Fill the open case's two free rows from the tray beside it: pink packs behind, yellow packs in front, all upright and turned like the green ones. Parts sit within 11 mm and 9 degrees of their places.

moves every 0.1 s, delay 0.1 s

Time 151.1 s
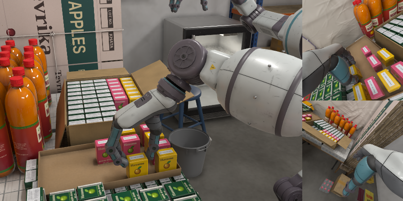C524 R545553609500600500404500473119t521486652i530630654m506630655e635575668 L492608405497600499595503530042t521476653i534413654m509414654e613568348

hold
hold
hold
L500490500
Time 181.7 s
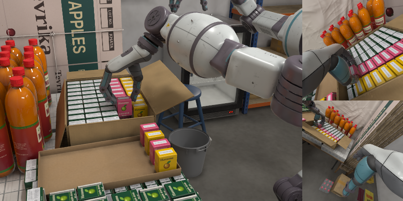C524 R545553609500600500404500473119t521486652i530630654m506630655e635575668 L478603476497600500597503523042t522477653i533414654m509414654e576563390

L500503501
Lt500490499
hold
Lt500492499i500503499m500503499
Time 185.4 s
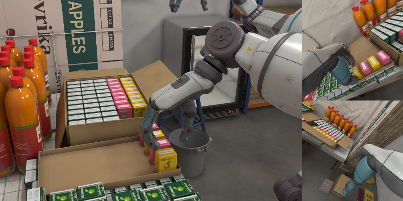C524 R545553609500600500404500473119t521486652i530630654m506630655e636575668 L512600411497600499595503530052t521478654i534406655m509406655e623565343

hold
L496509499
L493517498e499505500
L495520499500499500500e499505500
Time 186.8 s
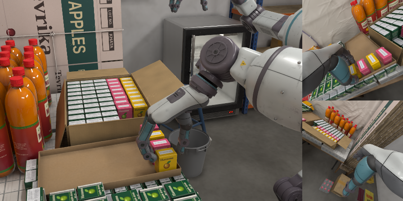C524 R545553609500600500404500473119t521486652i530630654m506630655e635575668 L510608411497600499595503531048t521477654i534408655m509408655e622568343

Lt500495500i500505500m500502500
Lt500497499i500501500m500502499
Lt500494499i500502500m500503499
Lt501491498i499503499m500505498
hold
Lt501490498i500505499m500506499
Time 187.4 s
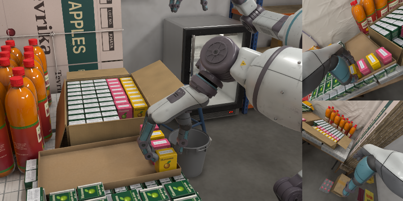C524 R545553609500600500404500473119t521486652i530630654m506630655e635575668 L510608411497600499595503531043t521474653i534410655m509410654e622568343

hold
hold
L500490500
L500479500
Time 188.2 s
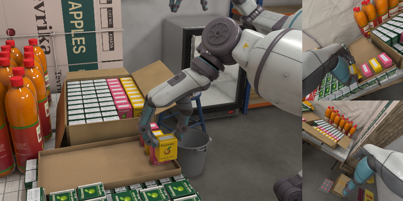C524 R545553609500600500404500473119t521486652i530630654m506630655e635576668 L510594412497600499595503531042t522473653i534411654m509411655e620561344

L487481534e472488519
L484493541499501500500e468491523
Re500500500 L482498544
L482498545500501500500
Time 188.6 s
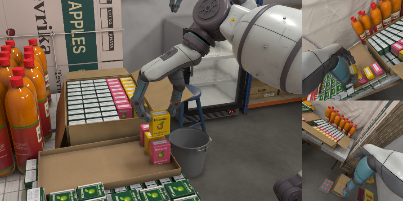C524 R545553609500600500404500473119t521486652i530630654m506630655e636575668 L505588425497600499595503530042t522473653i534411654m509411655e610558351

L483501545e468496528
L483499544500501501500e470494529
L484500544e471497530
L483500544500501500500e472498531
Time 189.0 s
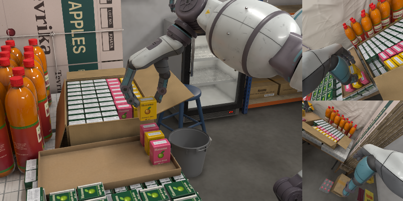C524 R545553609500600500404500473119t521486652i530630654m506630655e635576668 L497588446498600499596503528042t522473653i534411654m509411655e593556367

L483500542e475494531
L486505538500501500500
L489505529
L493508519500501501500
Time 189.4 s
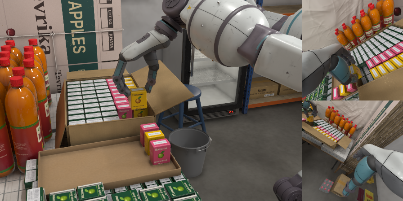C524 R545553609500600500404500473119t521486652i530630654m506630655e635575668 L491588462498600499596502527042t522473653i534411654m509411655e585554378

L496505509
L499502502
L501500500501500500500
hold
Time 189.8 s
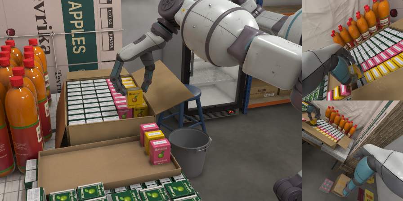C524 R545553609500600500404500473119t521486652i530630654m506630655e635575668 L488591467497600499596503527042t522473653i534411654m509411655e582556382

L500502500
L500512500
L501523500e500510498
L501528500e500511498
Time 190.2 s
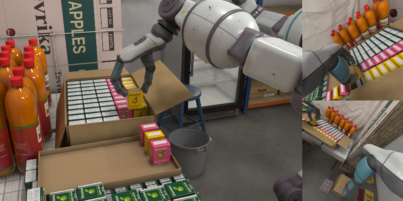C524 R545553609500600500404500473119t521486652i530630654m506630655e635575668 L489593468497600500596503527042t522473653i534411654m509411655e582557381

L500526500e500512498
L500519502500501500500e499510500
L500512504
L500505503
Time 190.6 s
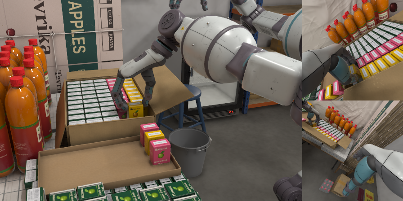C524 R545553609500600500404500473119t521486652i530630654m506630655e635575668 L489603468498600500596502526042t522473653i534411654m509411655e582562381

L500502501
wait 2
Lt500493499i499504500m500504499
Lt500498500i500501500m500501500
Lt500501500i500499500m500499500
hold
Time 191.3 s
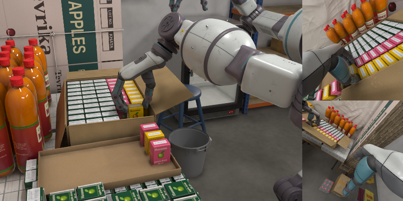C524 R545553609500600500404500473119t521486652i530630654m506630655e635575668 L489605469497600500597503526044t522475653i534410655m509410655e581563381

Li500499500m500499500
Lt500501500i500498500m500499500
Lt500502500i500496500m500497500
Li500495500
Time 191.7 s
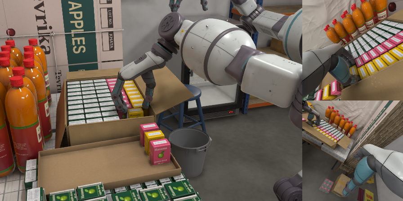C524 R545553609500600500404500473119t521486652i530630654m506630655e635575668 L489605469497600500597503526046t522475653i534409655m509409655e581563381

hold
hold
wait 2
L500499500
L500493500
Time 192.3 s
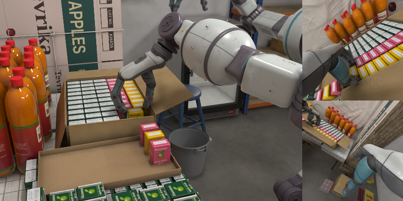C524 R545553609500600500404500473119t521486652i530630654m506630655e635575668 L489605469498600500597502526051t521477653i534405655m509406655e581563381

L500487499i500501500m500499500
L504483491500499500500t500501500
L509484481
L514488468500499500500e520493474
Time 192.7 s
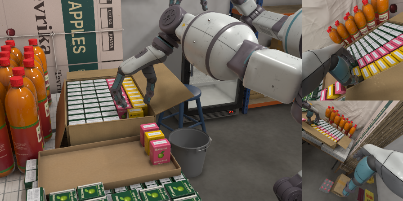C524 R545553609500600500404500473119t521486652i530630654m506630655e635575668 L490598465497600499596503527052t521478653i534406655m509405655e584560378

L518494458e526495468
L520498454500499500500e529501466
L521500455e531504466
L520501456500499499500e532503468
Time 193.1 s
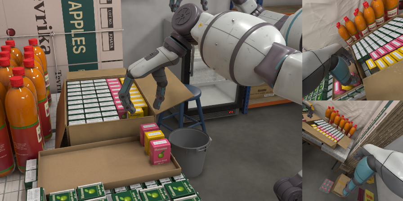C524 R545553609500600500404500473119t521486652i530630654m506630655e636575668 L498597448497600499596503528052t521478653i534406655m509405655e593559367

L519500456m500501499e533502470
L519501458500499500500e533504472
L518505461500498500500e531506475
L513508471
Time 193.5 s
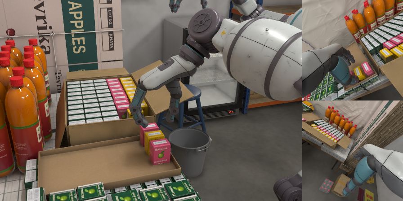C524 R545553609500600500404500473119t521486652i530630654m506630655e636575668 L506598430497600499596503529051t521478653i534406655m509406654e607561353

L507509482
L503507492
hold
hold
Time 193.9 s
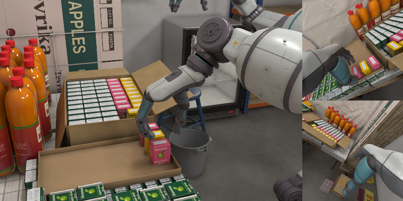C524 R545553609500600500404500473119t521486652i530630654m506630655e635575668 L509600422497600499595503530051t521478653i534406655m509407654e615564348

hold
L496509499
L493517497
L494520498
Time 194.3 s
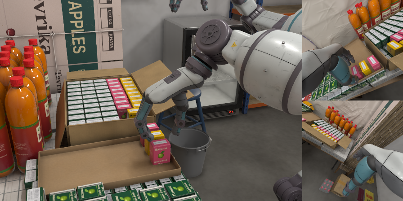C524 R545553609500600500404500473119t521486652i530630654m506630655e635575668 L508604422497600499595503530051t521478653i534406655m509407654e614566348

L498516500
L501510500
L501503500e502497499
Le500497500
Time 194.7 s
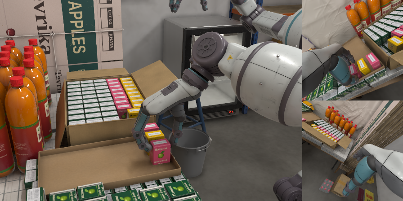C524 R545553609500600500404500473119t521486652i530630654m506630655e635575668 L507609422497600499595503530051t521478653i534406655m509407654e614568348

hold
hold
hold
hold
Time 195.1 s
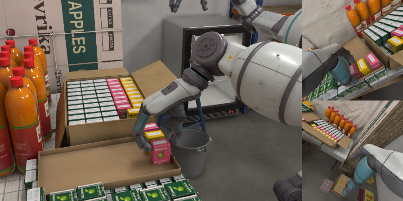C524 R545553609500600500404500473119t521486652i530630654m506630655e635576668 L507608422497600499595503530051t521478653i534406655m509406654e614567348

Lt500497500i500504500m500503500
Lt500495500i500505500m500504500
Li500505500m500504500
Lt500496500i500505500m500504500
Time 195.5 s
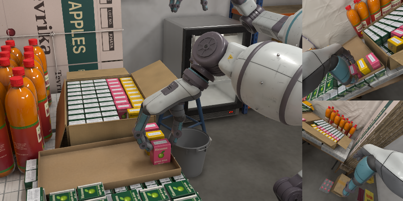C524 R545553609500600500404500473119t521486652i530630654m506630655e635576668 L507608422497600499595503530045t522475653i534409655m509409654e614567348

Lt500498500i500501500m500501500
Lt500494499i499502499m499502499
Lt501491498i499503499m499503499
L500500500i499504499
Lt500491498i500505499m500505499
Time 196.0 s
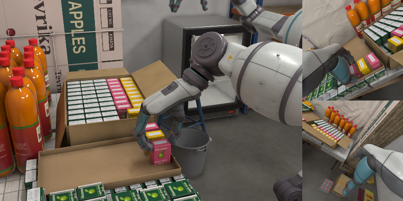C524 R545553609500600500404500473119t521486652i530630654m506630655e635576668 L507609422497600499595503530043t522473653i533410654m509410654e614567348

Lt500492499
hold
Lm500504499
hold
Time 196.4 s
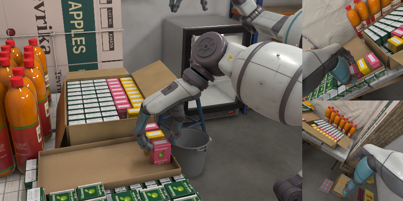C524 R545553609500600500404500473119t521486652i530630654m506630655e635576668 L507608422497600499595503530042t521473653i534411654m509411654e614567348

L500494500
L500485500
L500474500
L500465500e499481502
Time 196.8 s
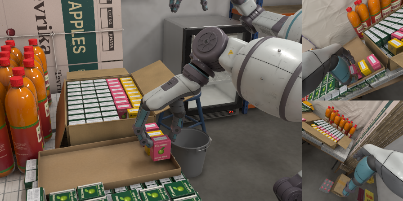C524 R545553609500600500404500473119t521486652i530630654m506630655e635576668 L507604422497600499595503530042t521473653i534411654m509411654e614566348

L497462506499500502500
L492466515499500504500
L485477526498501505500
L479488536498501506500e473492522
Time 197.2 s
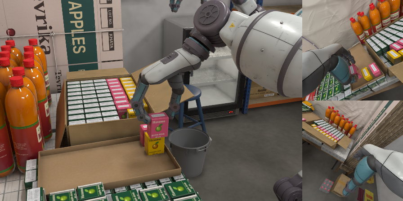C524 R545553609500600500404500473119t521486652i530630654m506630655e635575668 L505589426493600498595507530042t521473653i534411654m509411654e611559350

L476496542498501507500e470496525
L476499543498502508500e471497526
L477501542498502507500e471501527
L477499541498501508500e472498529
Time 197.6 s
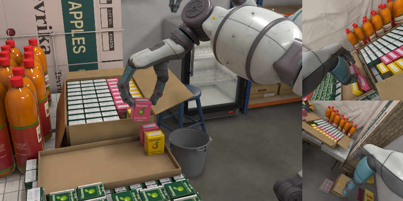C524 R545553609500600500404500473119t521486652i530630654m506630655e635576668 L493587446482598495594518527042t521473653i534411654m509411654e596557364

L477502540498501507500e473500530
L478499539498502507500e477500527
L483504532499501506500e480505524
L487506523499501505500e486503518
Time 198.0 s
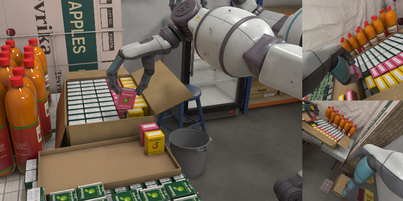C524 R545553609500600500404500473119t521486652i530630654m506630655e635576668 L483588462473596493593528525042t521473653i534411654m509411654e585557376

L492505514
L497502505500500502500
L500500501
hold
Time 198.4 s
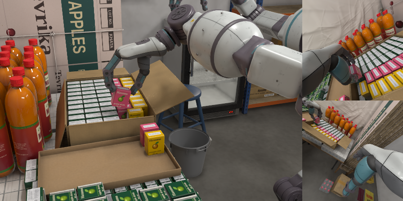C524 R545553609500600500404500473119t521486652i530630654m506630655e635575668 L481589466470595492592531525042t521473653i534411654m509411654e583558379

hold
L500510500
L500517501499500499500
L503515501
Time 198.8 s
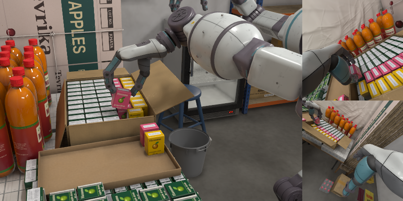C524 R545553609500600500404500473119t521486652i530630654m506630655e635575668 L481593466471595492592530525042t521473653i534411654m509411654e583560379

L508505502
L513501503501500497500
L513500503502500494500
L502500500503500489500e497494505
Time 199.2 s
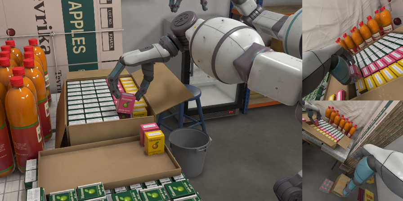C524 R545553609500600500404500473119t521486652i530630654m506630655e635575668 L485595467475597493593526525042t521473653i534411654m509411654e583561379

L491503498504500484500
L487509498504500484500
L490516498503500488500
L494518500502500493500
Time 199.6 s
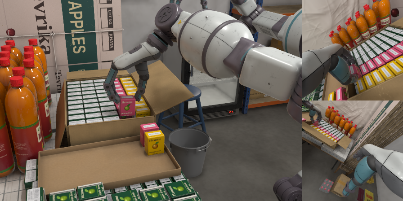C524 R544553609500600500404500473119t521486652i530630654m506630655e635576668 L482599467496600498597504525042t521473653i534411654m509411654e580561383

L497516503
L498510503e498502503
hold
hold
